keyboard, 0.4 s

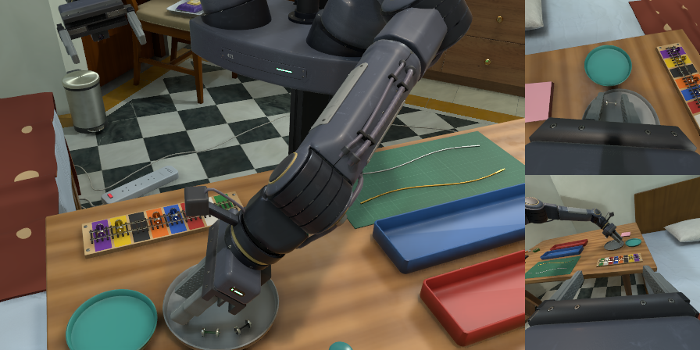R -273 333 852, 45 28 -85, -89 13 -43, 110. L -94 486 406, -64 77 -1, -1 0 100, 30. Camera 523, 0 59 81, 100 0 0

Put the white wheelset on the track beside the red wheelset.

L> f4
